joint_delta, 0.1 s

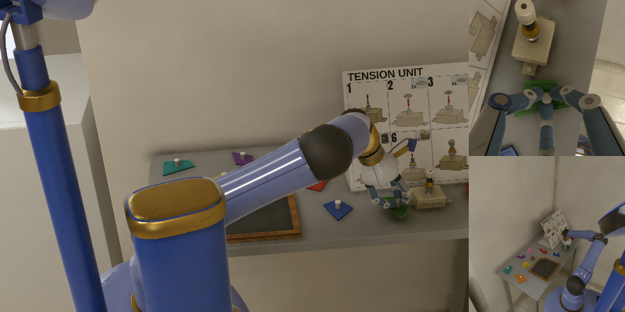R joints 117 60 68 100 90 -56 16, 201 -573 48, -1 -46 -89, -86 46 -23, 11, tips 0 -14 146, 11 6 147, -12 6 146. Torso joints 469. Camera -951 113 994, 82 -22 -52, -29 -95 -7

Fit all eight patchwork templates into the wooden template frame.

R505497507509501500495489t500503498i496498498m504498498
